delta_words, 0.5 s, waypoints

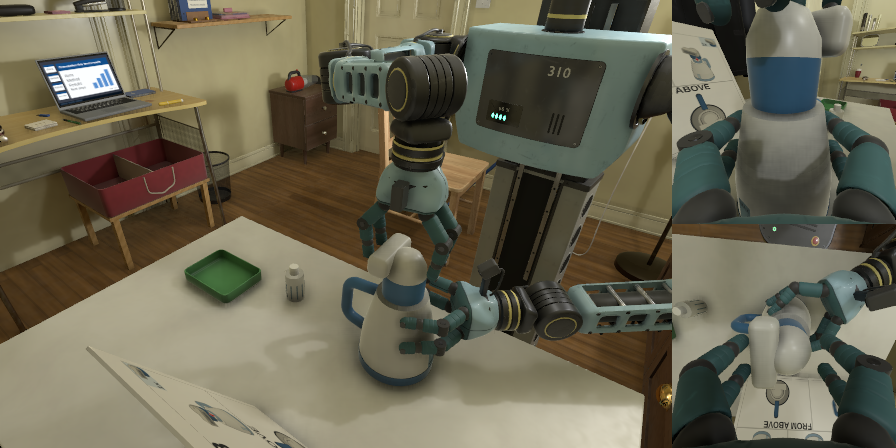R 97 318 445, 0 100 0, 85 0 -52, 73, tips 19 -44 131, 19 45 131, -19 47 131, -19 -46 131. L 105 421 442, -100 0 0, 0 1 100, 69, tips 18 42 131, 19 -44 131, -19 -56 131, -19 56 131. Base. Camera 522, 0 52 85, 100 -1 0

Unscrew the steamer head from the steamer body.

R down 21 cw 2 close 9t500500500i500491500m500493500r500501500 L right 2 tipaway 1 close 14t500475496i500541491m500543498r500459498 B500500500
